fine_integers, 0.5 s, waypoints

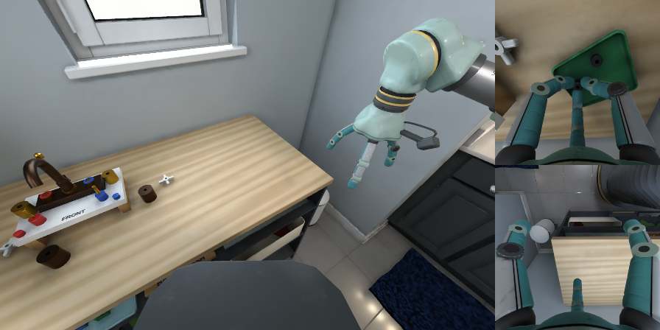R 439 -281 202, 0 0 -100, 0 100 0, 142, tips 0 -82 147, 71 41 147, -71 41 147. L 339 767 24, 5 -3 -100, -74 67 -6, 11, tips 0 14 146, 12 -7 146, -12 -7 146. Base. Camera 107 1 510, 72 -1 -69, -1 -100 0
43923,-28058,20215,-5,-31393,2,14210,0,-8184,14667,7070,4081,14674,-7071,4081,14674,33872,76723,2390,-12699,28385,-779,1138,0,1429,14614,1162,-663,14587,-1158,-676,14613,0,0,0

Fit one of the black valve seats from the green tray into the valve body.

43908,-28064,20224,-1,-31390,-6,14210,0,-8180,14669,7068,4080,14675,-7068,4079,14675,37107,70711,8913,-12678,28399,-803,0,0,478,14173,-60,67,13860,142,40,13908,-1,-16,-1
